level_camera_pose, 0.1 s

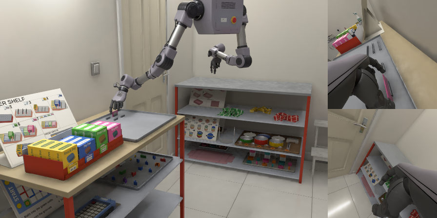R 411 339 2578, 0 100 0, -9 0 100, 31, tips 15 15 124, 23 77 125, 5 43 74, -11 40 66, -27 38 59. L -332 517 2006, -14 99 7, 32 -2 95, 48, tips 15 -4 125, 24 -89 125, 5 -44 74, -11 -40 66, -27 -38 60. Base. Camera 558, 0 25 97, 100 1 0
R603585895500600500491500600031t500500500i500500500m500500500r500500500l500500500 L417629752486599507532498595048t500500500i500500500m500500500r500500500l500500500 B500500500

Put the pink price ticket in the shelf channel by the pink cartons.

L417629752486599507532498595042t500497500i499506500
